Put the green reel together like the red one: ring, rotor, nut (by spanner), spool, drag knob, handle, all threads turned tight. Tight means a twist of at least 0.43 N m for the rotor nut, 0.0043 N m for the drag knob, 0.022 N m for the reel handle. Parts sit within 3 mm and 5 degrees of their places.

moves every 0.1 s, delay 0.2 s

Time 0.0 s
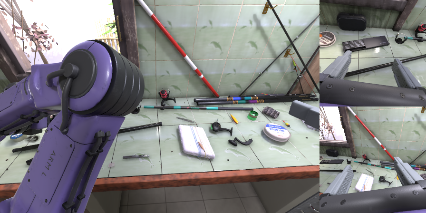C538 R575539305470517594593485533094e625560183 L411585349512555583599500485094e481524293 E526538

hold
R500498500 L500498500
R500493500e500493500 L500493500e500493500
R500486500e500486500 L500486500e500485500
R500478500e500478500 L500478500e500478500
R500472499e500474500 L500473499e501475498
R500469500e499472501 L500470500e501474498
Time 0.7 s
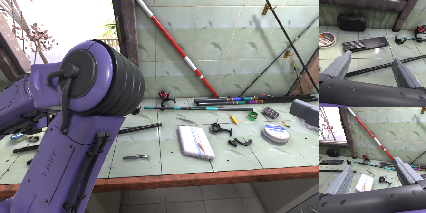C538 R575538305470517594593485533094e625560183 L411585349512555583599500485094e481524293 E526538

R500472500e500473500 L500472500e501475499
R500475500e500475500 L500474500e500475500
R500475500e500475500 L500474500e500475500
R500474500e500475500 L500474500e500474500
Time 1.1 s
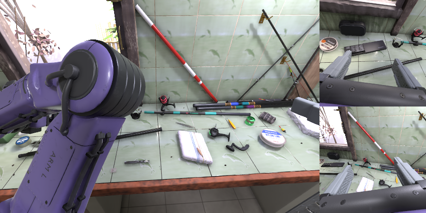C538 R575537305470517594593485533094e625559183 L411584349512555583599500485094e482524293 E526538

R500473500e500474500 L500473500e500474500
R500475500e500475500 L500475500e499474500
R500476500e500475500 L500476500e499475500
R500476500e500476500 L500476500e499475500
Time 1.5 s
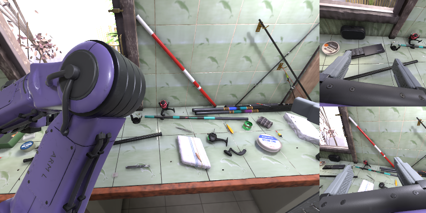C538 R575537305470517594593485533094e625560183 L411584349512555583599500485094e482524293 E526538

R500475500e500475500 L500476500e500475501
R500477500e500476499 L500477500e499475502
R500482500e500479499 L500482500e498477503
R499490500e500487499 L500489500e498485503
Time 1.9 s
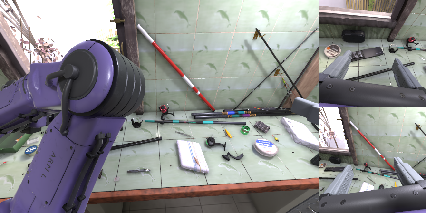C538 R575537305470517594593485533094e625560183 L411584349512555583599500485094e482524293 E526538

hold
R500499500 L500500500
hold
hold
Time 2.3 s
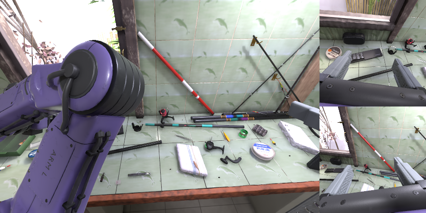C538 R575539305470517594593485533094e625561183 L411586349512555583599500485094e481524294 E526538

hold
Le499497497
Le493488487
Le487480476
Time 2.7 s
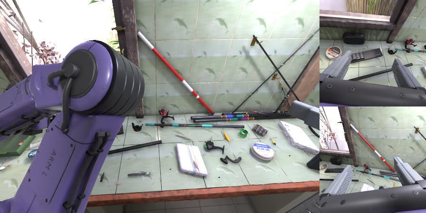C538 R575539305470517594593485533094e625560183 L411586349512555583599500485094e481524294 E526538

Le482475469
Le479475467
Le478477466
Le476480466
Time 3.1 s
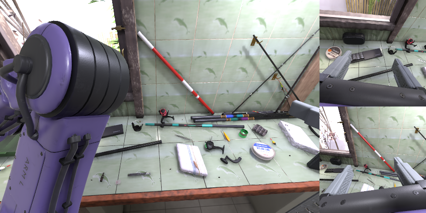C538 R575539305470517594593485533094e625560183 L411586349512555583599500485094e477518287 E526538

Le481486473
hold
hold
hold
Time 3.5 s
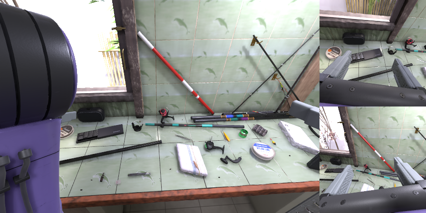C538 R575539305470516594593485533094e625560183 L411586349512555583599500485094e469511275 E526538

hold
B500500496
B500500486
B500500473
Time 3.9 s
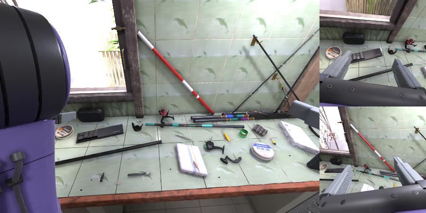C538 R575539305470517594593485533094e625560183 L411586349512555583599500485094e468510274 E526538

R501500499 L501499500 B500500460
R502500499 L502499500 B500500449
B500500440
R501500499 L501500500 B500500432
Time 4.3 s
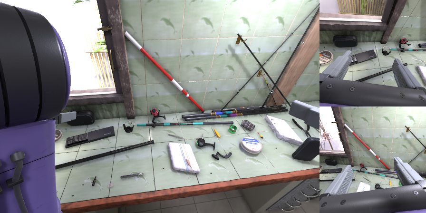C538 R575539305470517594593485533094e626560185 L411586349512555583599500485094e467510273 E526538

B500500427
R500500499 B500500423
L501499500 B500500421
B500500422
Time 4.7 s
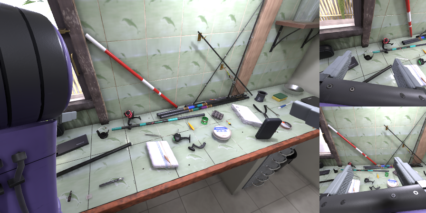C538 R575539305470517594593485533094e626561187 L411586349512555583599500485094e467510273 E526538

B500500425
B500500430
L499500500 B500500436
B500500445
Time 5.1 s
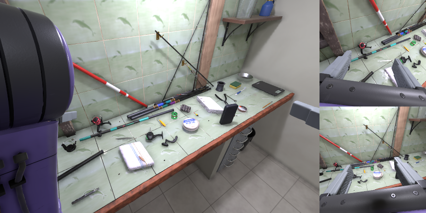C538 R575539305470516594593485533094e626561186 L411585349512555583599500485094e467510273 E526538

B500500456
L499500499 B500500468
R499500501 L498500499 B500500480
hold
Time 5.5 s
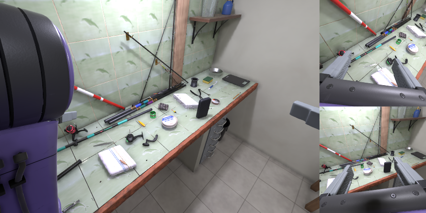C538 R575539305470516594593485533094e626561185 L411585349512555583599500485094e468510274 E526538

R498500501 L498501500
hold
L499500500
hold
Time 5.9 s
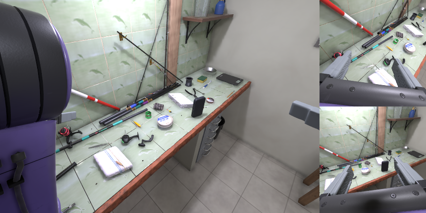C538 R575539305470517594593485533094e625561183 L411586349512555583599500485094e469510274 E526538

hold
hold
hold
hold
L501500502500500499500
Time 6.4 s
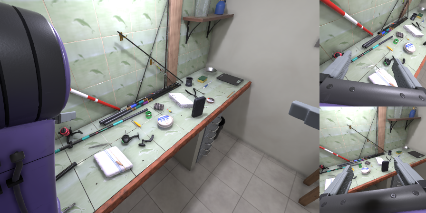C538 R575539305470517594593485533094e625560183 L410585349512555583599500485094e468510274 E526538

L503501505500499497500
L506502510500498493500
L509503516500496489500
L513503523501495484500
L518505529500494479500
